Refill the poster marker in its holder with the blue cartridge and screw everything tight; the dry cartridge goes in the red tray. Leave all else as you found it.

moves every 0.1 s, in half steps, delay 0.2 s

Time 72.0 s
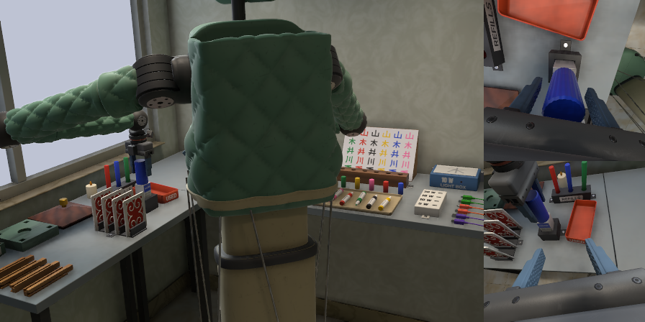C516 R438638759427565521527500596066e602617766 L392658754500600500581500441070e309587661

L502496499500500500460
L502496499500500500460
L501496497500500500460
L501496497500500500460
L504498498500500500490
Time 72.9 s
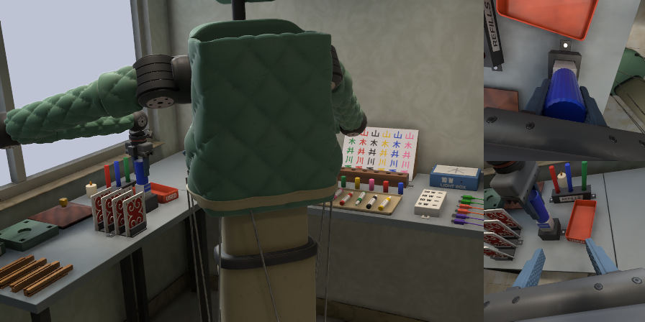C516 R438638759427565521527500596066e602617766 L392658754500600500581500441045e309587661

L504496498500428500500
L504496498500404500500
L503496496500392500500
L503496496500390500500e504512503
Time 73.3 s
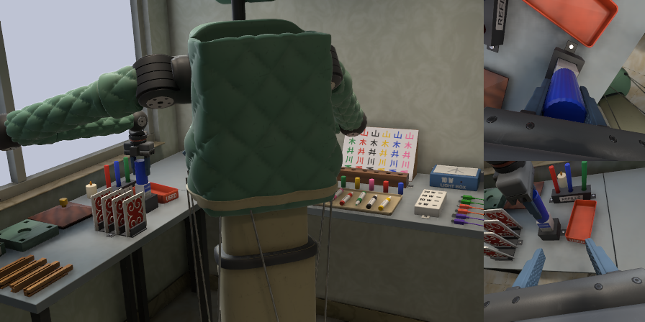C516 R438638760427565521527500596066e602617766 L392658755500600500597500475045e309588660

L504496498500388500500
L504496498500390500500
L504498498500392500500
L503496496499388498500
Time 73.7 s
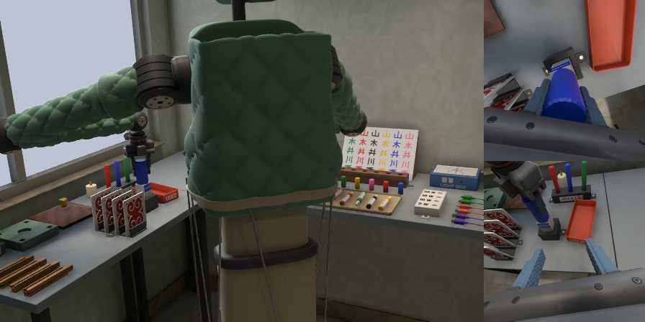C516 R438638759427565521527500596066e602617766 L392658755500600501580500561045e310592659

L503496496499392498500
L504496498497390499500
L505496497498388501500
L505498497500392500500
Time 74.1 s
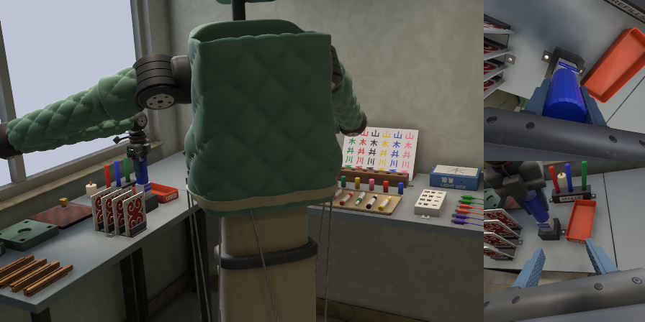C516 R438638759427565521527500596066e602617766 L392658755500600500510500599045e311596658

L504496498500390500500e508520503
L504498498499392498500
L504498498499388498500
L504498498501390497500
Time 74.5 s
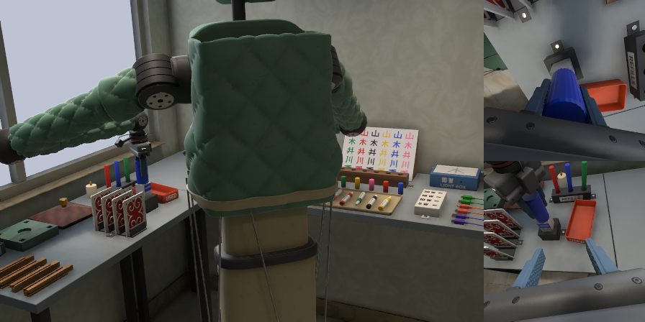C516 R438638759427565521527500596066e602617766 L392658754499600500436500577045e312600657

L504496498502390499500
L504496498500390500500e510524502
L504496500500390500500
L504498500502390499500
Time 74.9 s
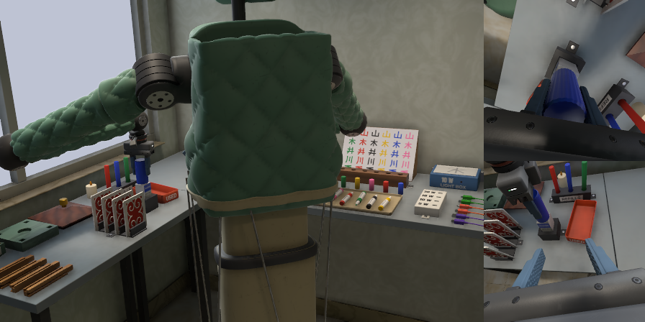C516 R438638759427565521527500596066e602617766 L392657754500600500400500507045e314604656

L504496498502390499500
L502496499502390499500
L502496499502392499500e516528501
L504498498500388500500
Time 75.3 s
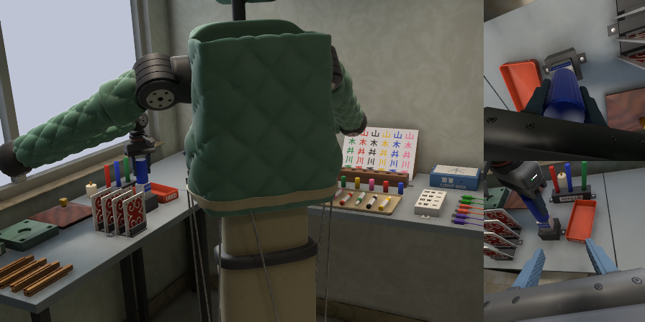C516 R438638759427565521527500596066e602617766 L392657754500600500425500434045e316610654

L504496498500392500500
L504496498502392499500
L502498499502390499500e519534498
L502496499500392500500
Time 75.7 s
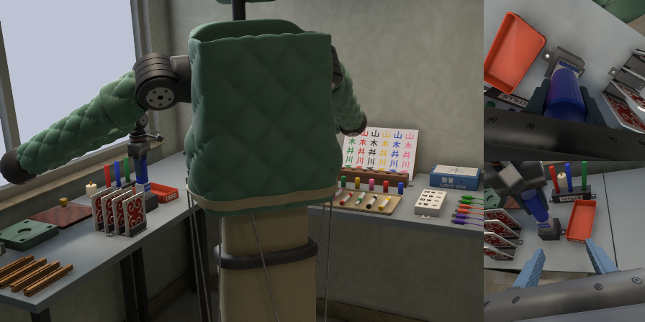C516 R438638760427565521527500596066e602617766 L392657754500600500497500400045e319616652

L502496499500408500500
L504496498500432500525
L504496498500458500500
L504498498500480500500
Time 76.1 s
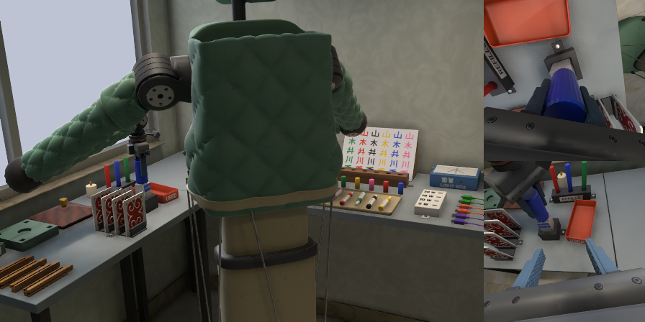C516 R438638760427565521527500596066e602617766 L392657755500600500558500419045e322622651

hold
hold
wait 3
L502496499500524500500
L502496499500552500500
